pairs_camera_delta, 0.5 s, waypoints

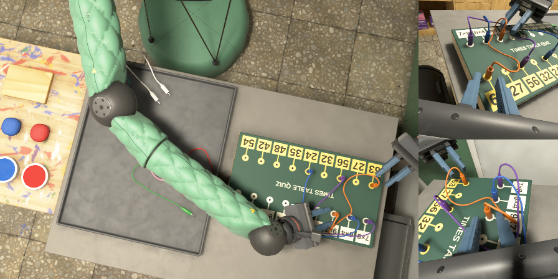R 315 208 1041, 84 -12 53, 22 97 -12, 26. L 476 103 1054, -61 66 43, -70 -71 9, 26. Base. Camera 1137, 0 -13 -99

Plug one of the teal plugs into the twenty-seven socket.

R: position x=-49 y=-13 z=-119 rotation rx=-0.5 ry=-2.9 rz=+9.7 | L: position x=+14 y=-30 z=-117 rotation rx=+2.8 ry=+3.6 rz=+2.6 | base forward=+0 left=+0 turn_left=+0.0
